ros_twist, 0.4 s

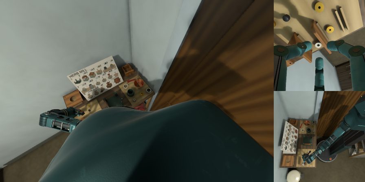R 464 301 932, 3 16 -99, -49 86 13, 36, tips 0 -26 152, 23 13 152, -23 13 153. Base. Camera 83 -34 1686, 38 -25 -89, -55 -84 0

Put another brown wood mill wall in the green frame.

twist: {linear: {x: 0.000, y: 0.039, z: -0.035}, angular: {x: 0.02, y: 0.04, z: 0.09}}
gripper: {position: 0.036}
thumb: {thumb_x: 0.000, thumb_y: 0.000, thumb_z: 0.000}
index: {index_x: 0.000, index_y: 0.000, index_z: 0.000}
middle: {middle_x: 0.000, middle_y: 0.000, middle_z: 0.000}
cmd_vel: {linear: {x: 0.000, y: 0.000}, angular: {z: 0.000}}
